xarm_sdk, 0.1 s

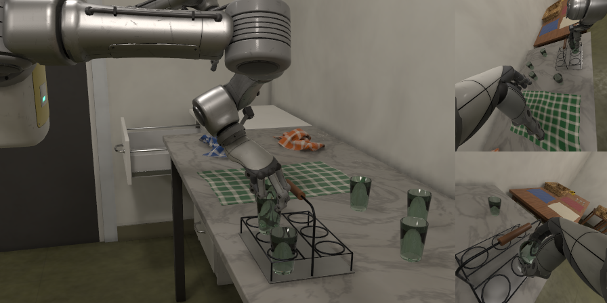R 578 -102 930, 24 9 -97, 38 -93 1, 48, tips 13 17 134, 25 81 135, 6 82 135, -11 47 60. L 620 374 1163, 0 0 -100, -63 78 0, 104, tips 9 10 133, 25 -112 135, 6 -113 135, -11 -113 131. Base. Camera 216 -1063 1319, 26 93 -26, 96 -27 0
right.set_servo_cartesian([578.0, -101.6, 930.4, 179.5, -14.9, 22.2])
right.set_gripper_position(392)
right.move_thumb(13.1, 17.4, 134.0)
right.move_index(25.4, 80.6, 135.5)
right.move_middle(6.4, 82.2, 135.4)
right.move_ring(-10.9, 46.8, 60.2)
left.set_servo_cartesian([620.1, 374.3, 1163.0, -180.0, 0.0, -140.9])
left.set_gripper_position(850)
left.move_thumb(8.8, 9.9, 133.1)
left.move_index(24.9, -112.4, 134.9)
left.move_middle(6.5, -112.6, 135.3)
left.move_ring(-11.4, -113.2, 131.3)
base.move(0.0, 0.0, 0.0)

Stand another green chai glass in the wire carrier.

right.set_servo_cartesian([578.3, -101.8, 928.1, 179.6, -14.9, 22.2])
right.set_gripper_position(269)
right.move_thumb(11.6, 35.4, 131.0)
right.move_index(24.6, 72.7, 134.3)
right.move_middle(6.5, 72.6, 133.4)
right.move_ring(-10.9, 46.6, 60.2)
left.move_middle(6.4, -112.6, 135.3)
base.move(0.1, 0.1, 0.0)
